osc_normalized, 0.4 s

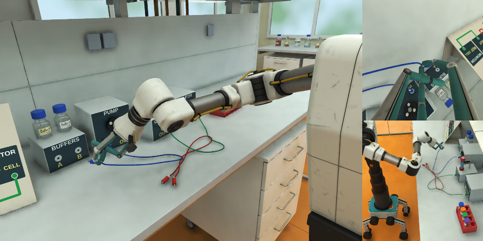R 608 193 75, 53 41 -74, 59 45 67, 32, tips 0 54 154, 7 0 195, -7 0 196. Camera -66 409 476, 72 -58 -38, -64 -77 -4

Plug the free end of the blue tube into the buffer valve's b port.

[0.276, 0.088, -0.060, 0.013, -0.002, -0.437, 0.64, 0.000, 0.000, 0.000, 0.000, 0.000, 0.000, 0.000, 0.000, 0.000]
